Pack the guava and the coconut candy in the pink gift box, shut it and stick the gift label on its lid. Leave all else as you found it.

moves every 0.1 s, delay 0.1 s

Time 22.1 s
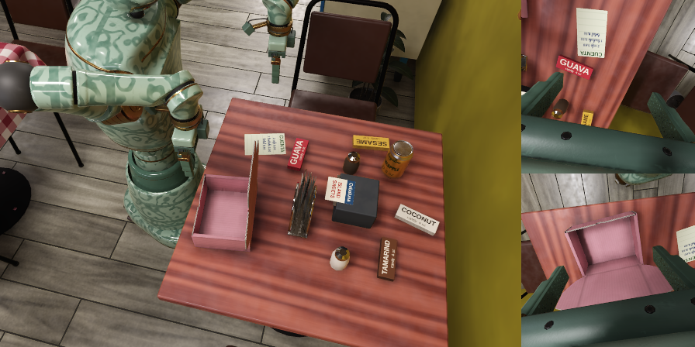C556 R457699396499600500510500600110e389625381 L510697477500600500510500599110e487648545

hold
L499500500
L498500498499500501500
L496501495497499502500
R499499500 L493502491495498504500e501502501
L490503488493497506500e501502502
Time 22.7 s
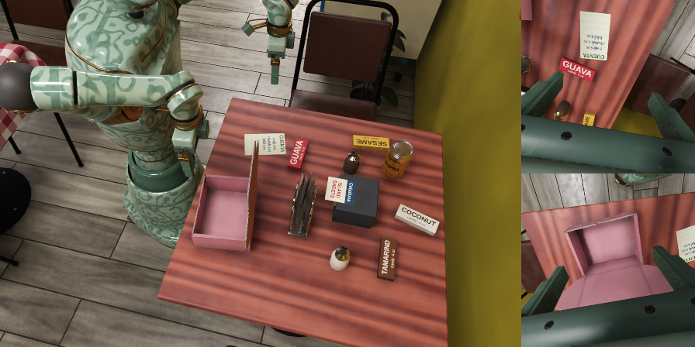C556 R457699396499600501510500600110e389626380 L509698474497600496509505600110e487649545

L488502484491496508500e501503503
L485502481488495510500e504507504
L483500477487493512500e505510504
L480497474485491514500e505509503
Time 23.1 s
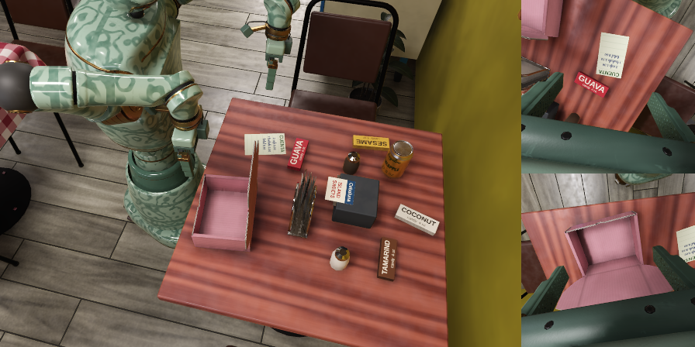C556 R457699396499600500510500600110e389625380 L503699466484596479499521598110e488651546

L477494471484489517500e505511505
L477489469483487520500e505512507
L478484467482484524500e505511505
L480477466482482527500e505513507
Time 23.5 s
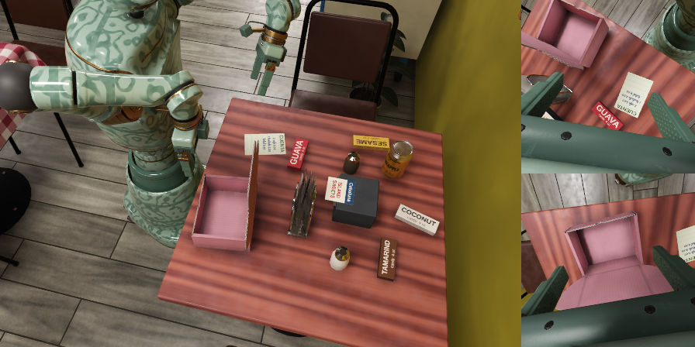C556 R457699396499600501510500600110e389626381 L493694453465580452472540587110e490655548

L483470466482479531500e506516507
L490465468483477535500e506516508
L499460470484476539500e506517506
L508458473485474543500e505517508
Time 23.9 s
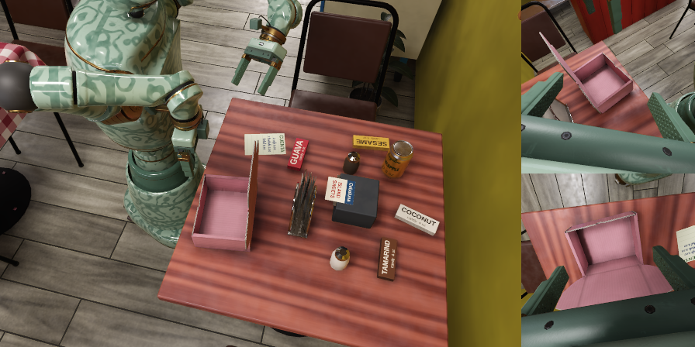C556 R457699396499600501510500600110e389625380 L489680439455544422427533561110e492661551

L519459478487473547500e505519509
L530461484489473550500e505520508
L541470490492473553500e505521507
L550480495494474556500e504521507
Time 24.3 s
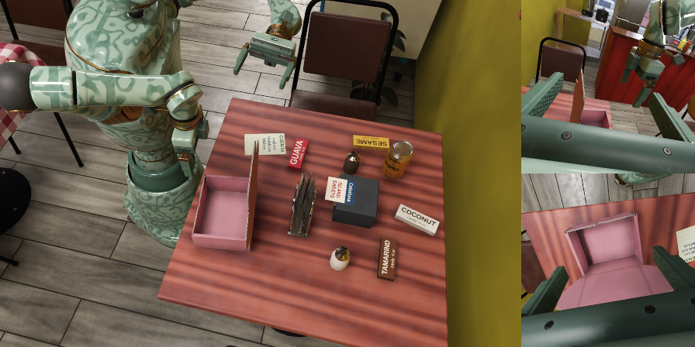C556 R457699396499600501510500600110e389626380 L501664431474502403406475524110e494669554

L556491501495474558500e503520508
L560505506496473558500e502518508
L559518511498473557500
L556529514500474557500
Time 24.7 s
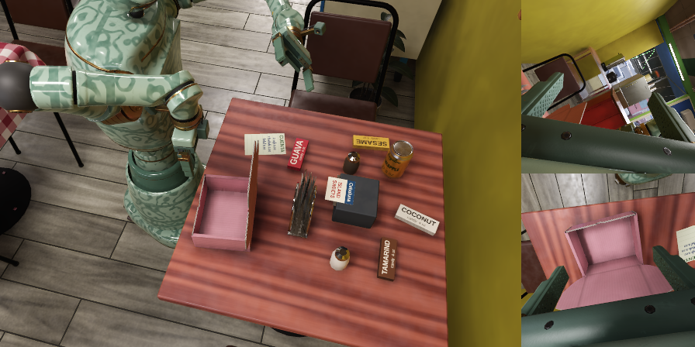C556 R457699396499600500510500600110e389625380 L526665433517492402454411499110e495676557

L552535518502473554500
L544538521504473550500
L534538523505474545500e500499499
L524535524507475539500e500498497
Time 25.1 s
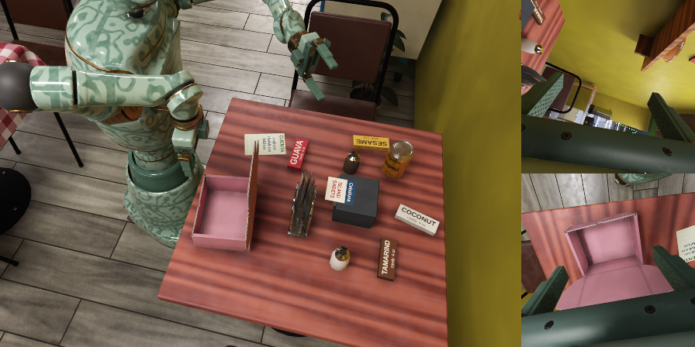C556 R457699396499600501510500600110e389625380 L545681442549522416529405492110e495678557

L516531525508477535500e500496495
L509527526509479531500e500493493
L502524525509480528500e500493492
L496520525510482525500e499491494
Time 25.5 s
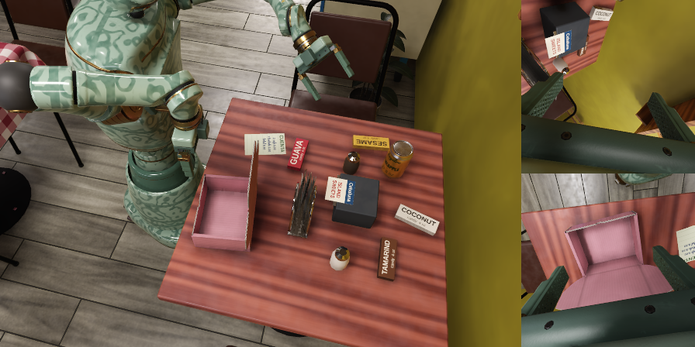C556 R457699396499600500510500600110e389625381 L550694453554555437571430499110e495676555

L492516524510484522500e499491494
L490512523510486519500e499492494
L488510521509488517500e499492495
L488507519508490515500e499493496
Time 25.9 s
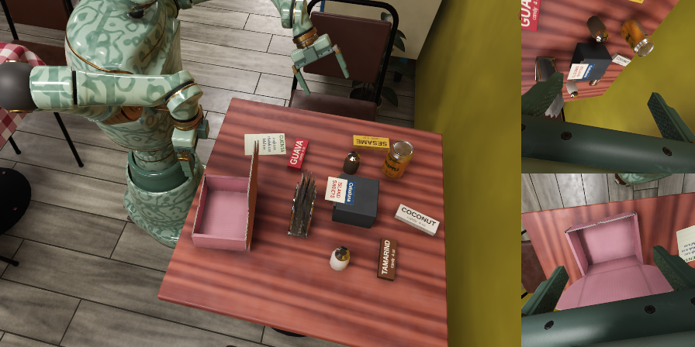C556 R457699396499600501510500600110e389625380 L545700462545578456588454509110e495673553

L488505517508491513500e499495496
L489503515508493510500e499496496
L490501513507494508500e499497497
L492500510505495507500e499496497
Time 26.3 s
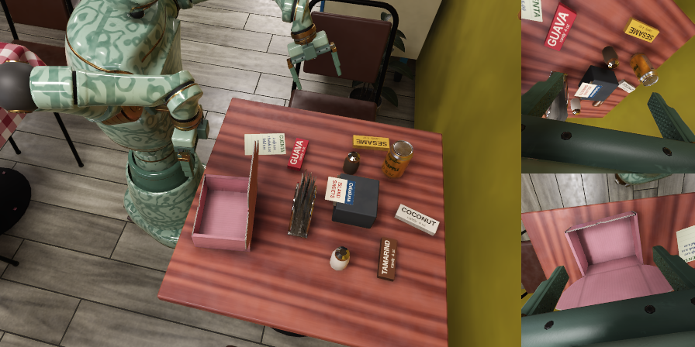C556 R457699396499600500510500600110e389625381 L541702469536588469593467515110e495671551

L493500507504497505500e500498496
L495500505503498503500
L497500503502499502500
hold
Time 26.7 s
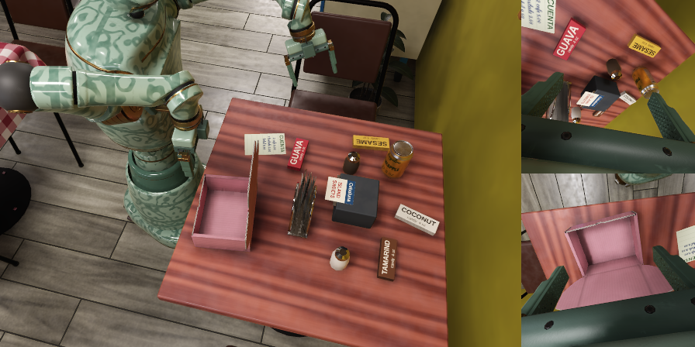C556 R457699396499600501510500600110e389626381 L539702471532591475594472517110e495670550

hold
hold
R501498499499496499500e500506493 L499505499500502501497
R502495498498492499495e500512485 L498510497500503502494
R504492495496488498500e501516482 L497514495499504503500
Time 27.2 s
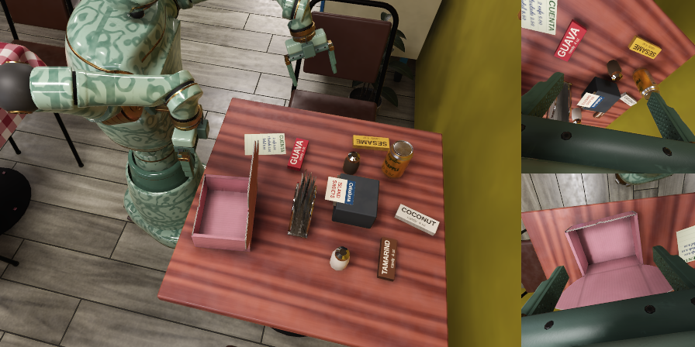C556 R457698396500600500506500600109e389628378 L538703471530592474595473515104e495672550

R505491493495485497496e501516482 L496516494499506504494
R505490494495483497500e501513486 L496520494500507504500
R505490494495482498496 L495523493500508505495
R505490494495482498500 L495525492499508505500
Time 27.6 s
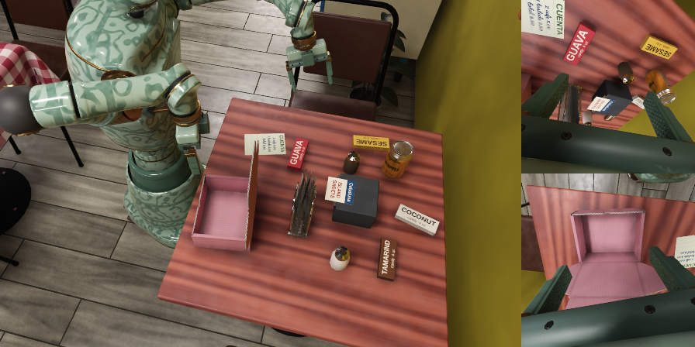C556 R459694393505600493483507598097e389634372 L537711468522593471597478506093e496678548

R506490494495483497497 L495525491499509505494
R506489494495483497500 L495525492500509505500
R505489493495482497496 L494525492500509506494
R505490493495482497500 L494525491499508506500
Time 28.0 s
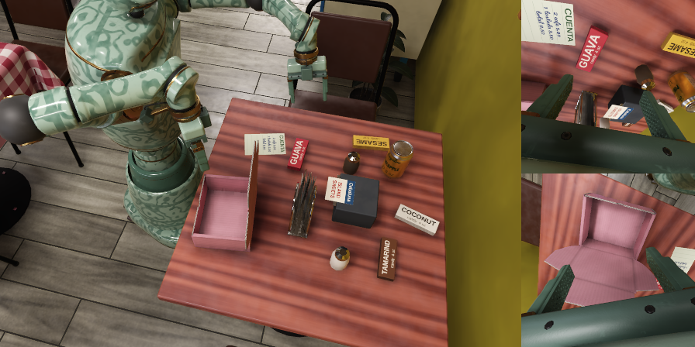C556 R462690391511599488458515590090e389637369 L535722465511594469599487493081e496685545

R506490494495483497496 L495526491499508505495
R506489495495483497500 L495527492499508505500
R506489494495483497497e503513491 L495527492500508505496
R506490494494483497500e503514490 L495526491500507504500
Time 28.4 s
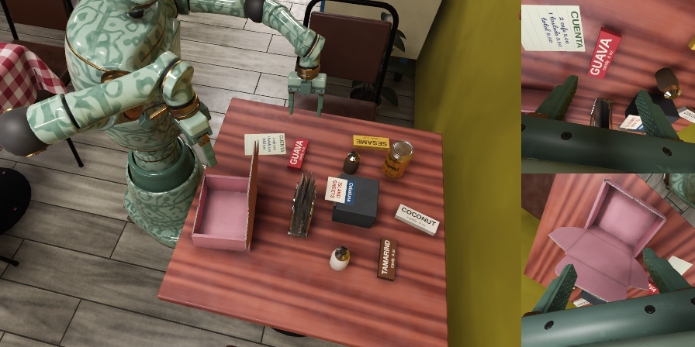C556 R465685388519597485437524574083e389642365 L533734461499594467598495481072e495693539

R506490494495482497496 L495527491500505503500
R506489495495482498500 L495527491500504502500
R505489495495483497497 L495526491500503501500
R505490495495483497500 L496525492499502501500
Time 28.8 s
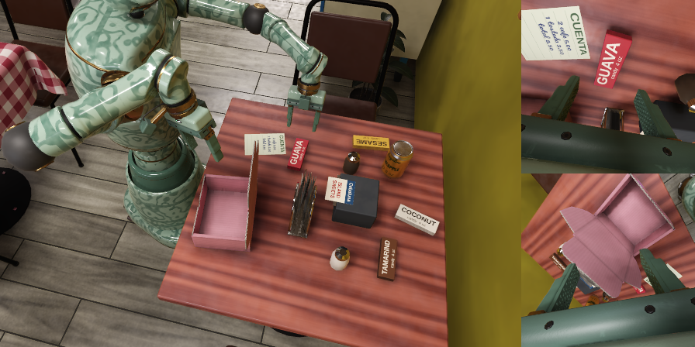C556 R468681385527595484421531553076e391648361 L531746457492594467596499473072e494699533

R506490495495483497496 L497524492
R506490495495483497500 L498520493
R505490495495484497500 L498515494
R504492496496488498500 L498512496500500500500
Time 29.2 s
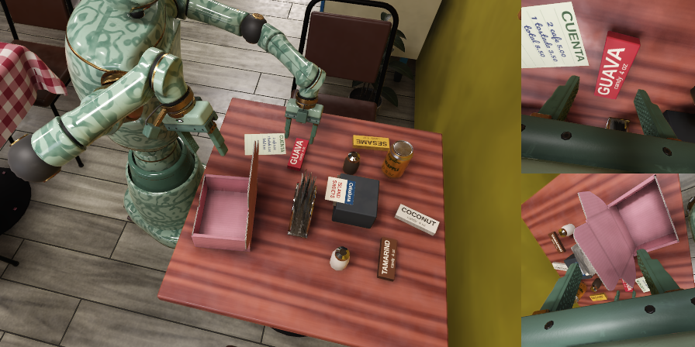C556 R470677383535592486412538529072e392653358 L530756453490594467596500472072e492704530

R503494498497492499500 L499509497
L499505499
R500499500500498500500
hold
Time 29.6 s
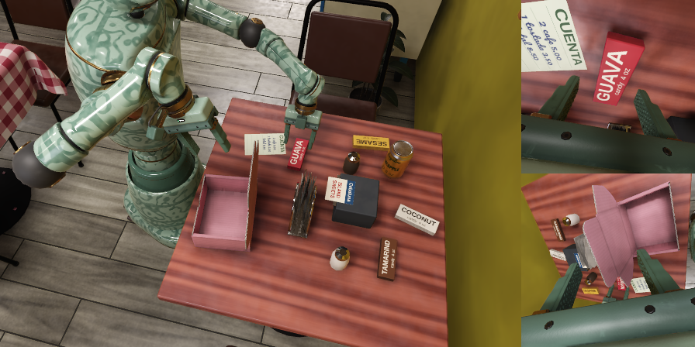C556 R472675382538591486410540518072e393654358 L530759452490594467596500472072e491706528

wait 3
R499499501
hold
R499499501
R499500501
hold
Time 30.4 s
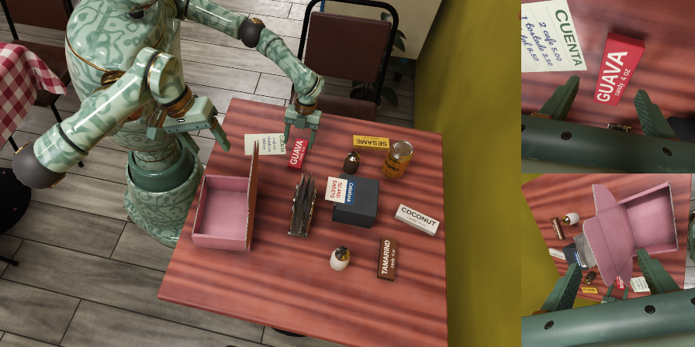C556 R471675382538592487410540517072e393654358 L530759452490594467596500472072e491706529

hold
L500505498500500500497
L501512497500500500497
L500517495500500500497
L499518494500500500497
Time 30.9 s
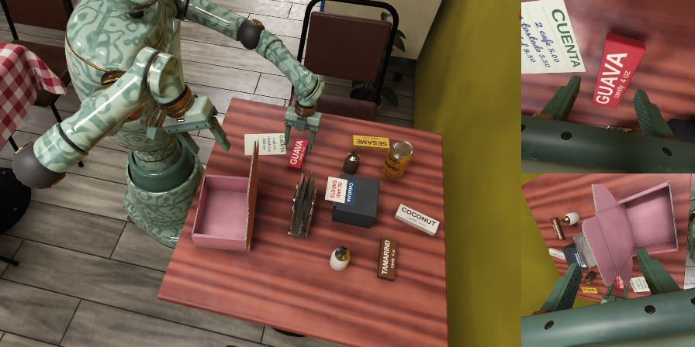C556 R471675382538592487410540517072e393654358 L530762452490594467596500472068e490707526

L498516495500500500497
L498512496500500499496
hold
L500501500
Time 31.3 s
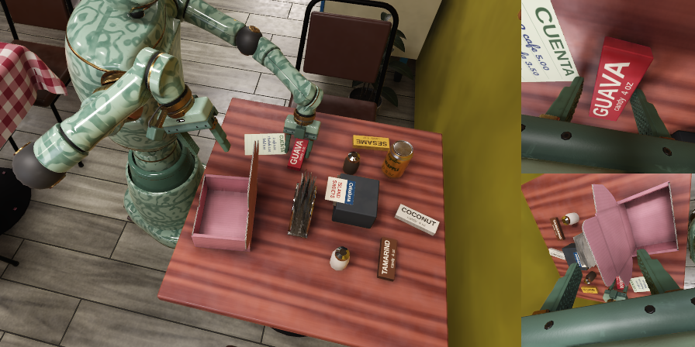C556 R471675382538592487410540517072e393654358 L529769449491594467596500472062e488709523

L500500500
L500500500500500500497
L499499500500500500497
L499499500500500500497
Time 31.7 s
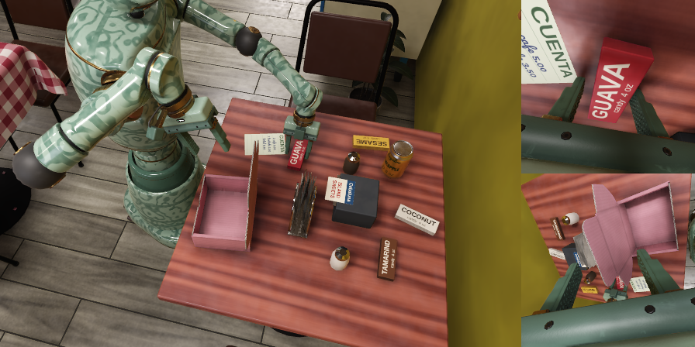C556 R471675382538592487410540517072e393654358 L529769449491594467596500472059e488709523

hold
L500500500500500500497
hold
L500499500500500500497
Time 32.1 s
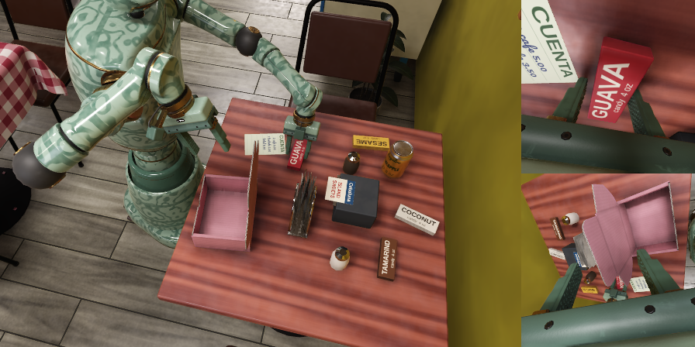C556 R471675382538592487410540517072e393654358 L529769449491594467596500472053e488709522

hold
L499499500500500500497
hold
L500500501500500500497
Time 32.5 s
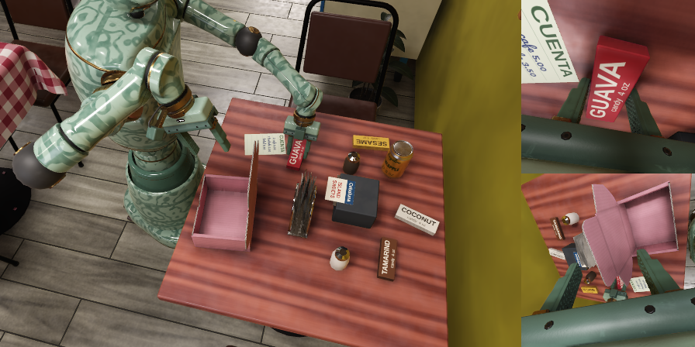C556 R471675382538592487410540517072e393654358 L529769449491594467596500472047e488709522

L500500501
L500500501500500500497
hold
L499500500500500500497
L499500500500500500497
L500500500500500500497
L500500500500500500497
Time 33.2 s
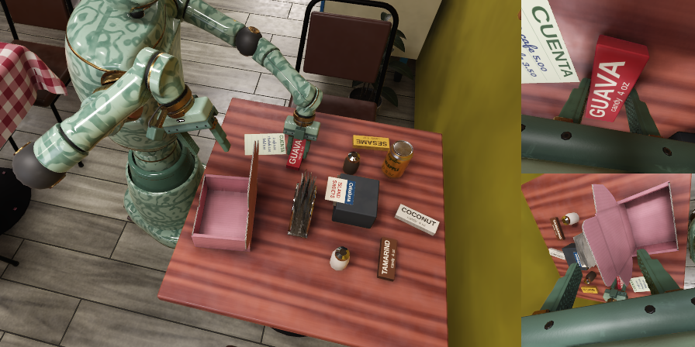C556 R471675382538592487410540517072e393654358 L529769449491594467596500472045e488709522

L500500500500500500497
L500499500500500500497
L500492501500500500497
L500484503500500500497
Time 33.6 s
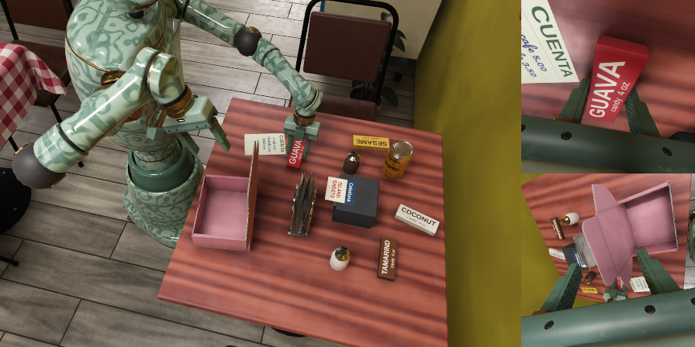C556 R471675382538592487410540517072e393654358 L529768449490594467596500472045e488709523

L499473507500500500497
L497466512500500500497e511485523
Re502502498 L493466520500500500497e513485533
L489469527500500500497
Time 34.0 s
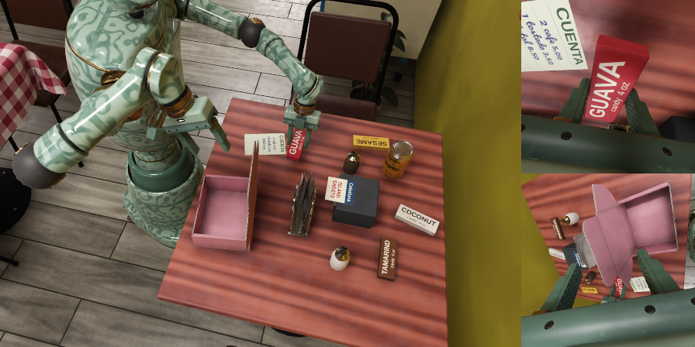C556 R471675382538592487410540517072e393654358 L529757453491594467596499472045e491705529

L487474530500500501497
L487478528500500501497
L490484521500501501497
L493490514500501501497
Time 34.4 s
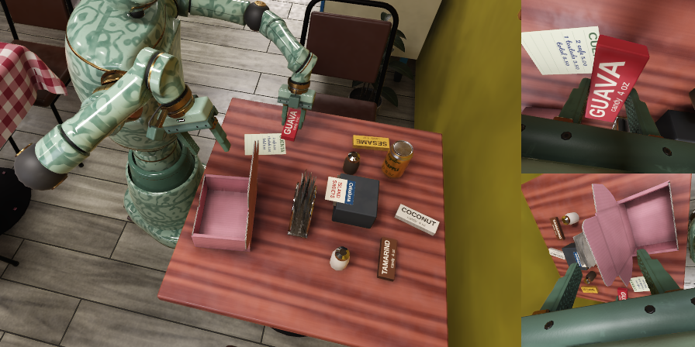C556 R471675383538592487410540517072e393655357 L523746465491594467596499472045e495701548

L496495507500500501497
L498498502500500500497
L500499500500500500497
L500499500500500500497
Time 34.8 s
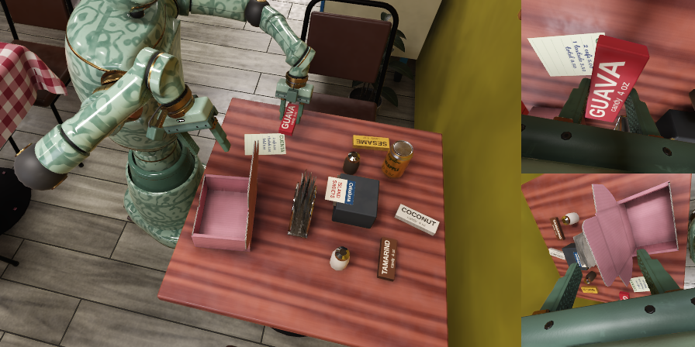C556 R471675382538592487410540517072e393655357 L522745467491594467596500472045e495700550

L499499501500500500497
L499499501500500500497 B502501506
L500500500500500500497 B506503517
L501500501500500500497 B510506529
L501500502500500501497 B513508540
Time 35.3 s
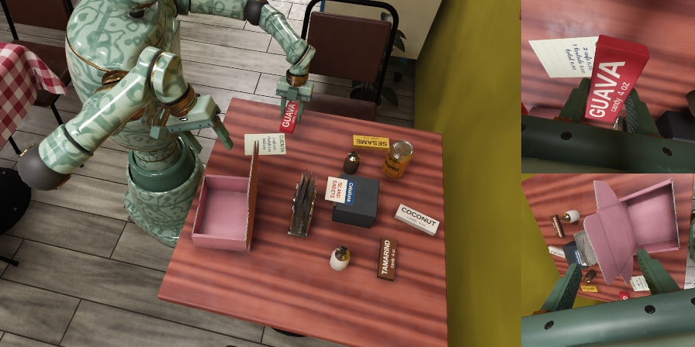C556 R476675385539591489410540515072e402655358 L524745472492594467597500475045e494700556

B517510551
L500499500 B520511560
B522513566
B523515572
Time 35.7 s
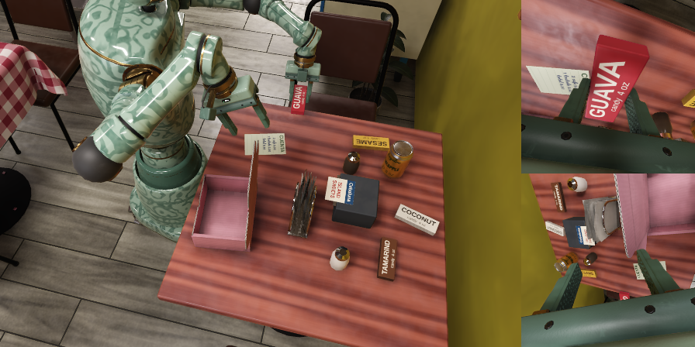C556 R500675404540592495408540500072e433655366 L534745497497594466600500491045e490700576

B525516577
B526516579
B526516578
B524515575
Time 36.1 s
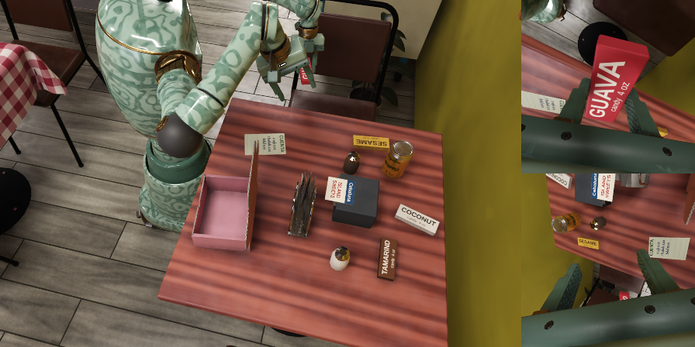C556 R528675438540592504411540479072e472655385 L540745536504594466599500514045e479700603

B523514571
B521513566
B519512558
B516510548
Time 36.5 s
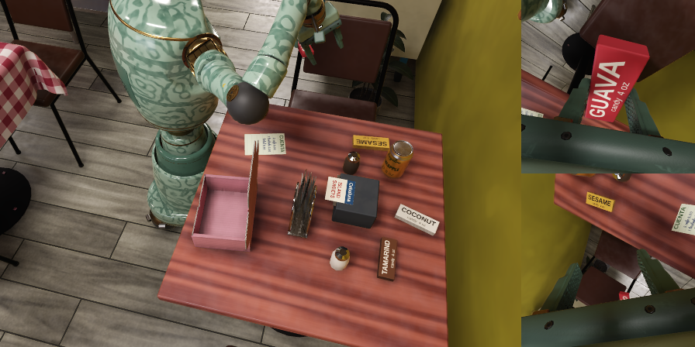C556 R544675468539592511416540463072e495655403 L538745567511594467595500532045e468700619

B513507538
B509504526
B505502514
hold
